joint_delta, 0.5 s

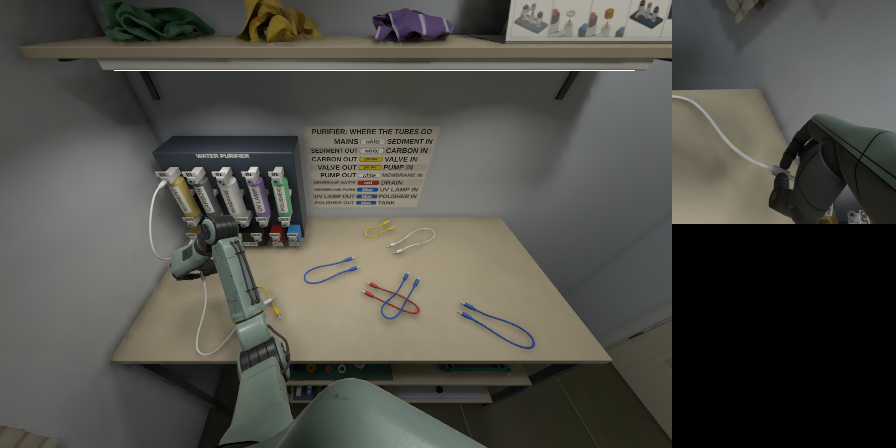R joints 36 33 94 36 -99 -73, 657 -274 122, 26 -22 -94, 70 71 3, 3, tips 23 37 129, 26 63 131, 8 54 75, -14 52 68. Torso joints 572. Base. Head -63 43. Camera 67 -75 758, 33 -66 -68, -89 -45 0

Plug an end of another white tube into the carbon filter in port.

R482576225531547294497t500510495i503486490m500500500r500499500 B500500500 E501500
